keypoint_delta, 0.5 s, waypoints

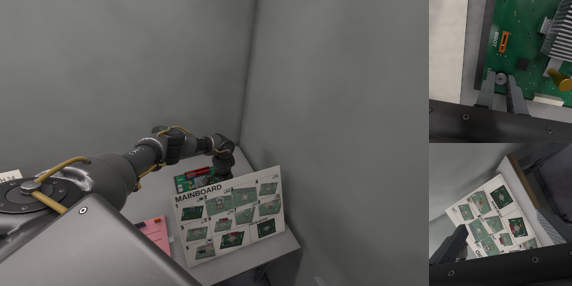R 262 645 74, -6 51 86, -16 84 -51, 110. L 36 791 505, 0 100 -1, -33 0 94, 18. Base. Head 34 43. Camera 1625, 0 69 73, 100 0 0

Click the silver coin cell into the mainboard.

R500500500500500500500500501 L500500499495500517505501489 B501500500
